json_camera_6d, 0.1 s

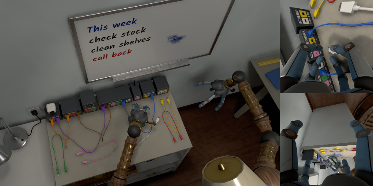R 462 28 1893, -53 45 72, -51 50 -70, 195, tips 0 -110 179, 109 0 179, 0 109 179, -109 0 179. L 5 119 1881, 14 -38 91, 57 78 24, 42, tips 0 31 179, 31 0 179, 0 -30 179, -31 0 179. Base. Camera 1755, 4 -47 -88
{"right": {"position": [0.462, 0.028, 1.893], "rotation": [0.675, 0.737, 0.040, -0.509, 0.504, -0.698], "gripper": 0.195, "thumb": [0.000, -0.110, 0.179], "index": [0.109, 0.000, 0.179], "middle": [0.000, 0.109, 0.179], "ring": [-0.109, 0.000, 0.179]}, "left": {"position": [0.005, 0.119, 1.881], "rotation": [0.809, -0.489, -0.326, 0.572, 0.783, 0.244], "gripper": 0.042, "thumb": [0.000, 0.031, 0.179], "index": [0.031, 0.000, 0.179], "middle": [0.000, -0.030, 0.179], "ring": [-0.031, 0.000, 0.179]}, "base": [0.000, 0.000, 0.000]}

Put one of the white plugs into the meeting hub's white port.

{"right": {"position": [0.462, 0.028, 1.893], "rotation": [0.675, 0.736, 0.040, -0.509, 0.505, -0.698], "gripper": 0.195, "thumb": [0.000, -0.110, 0.179], "index": [0.109, 0.000, 0.179], "middle": [0.000, 0.109, 0.179], "ring": [-0.109, 0.000, 0.179]}, "left": {"position": [0.006, 0.121, 1.892], "rotation": [0.808, -0.491, -0.326, 0.575, 0.779, 0.250], "gripper": 0.042, "thumb": [0.000, 0.031, 0.179], "index": [0.031, 0.000, 0.179], "middle": [0.000, -0.030, 0.178], "ring": [-0.031, 0.000, 0.179]}, "base": [0.000, 0.000, 0.000]}
